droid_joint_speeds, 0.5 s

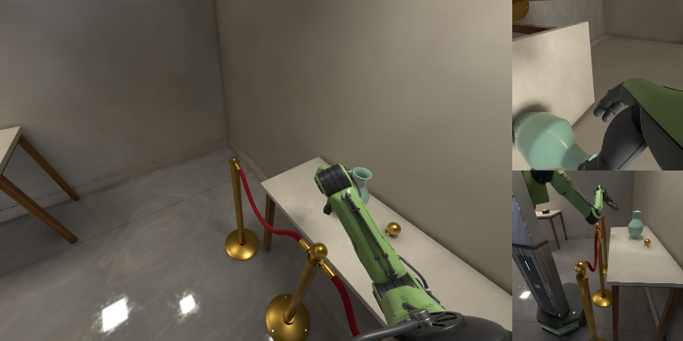R joints 14 34 114 -88 -39, 514 -437 1046, 6 -83 -56, 92 27 -29, 68, tips 15 5 124, 24 88 125, 6 88 125, -10 41 66. Torso joints 785. Base. Camera 130 -24 1547, 71 -21 -67, -28 -96 0

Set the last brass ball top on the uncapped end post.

[0.00, 0.38, -0.04, -0.13, 0.27, 0.29, 0.000, 0.000, 0.000, 0.000, 0.000, 0.000, 0.000, 0.000, 0.000, 0.000, 0.000, 0.000, 0.000, 0.000, 0.000, 0.000]
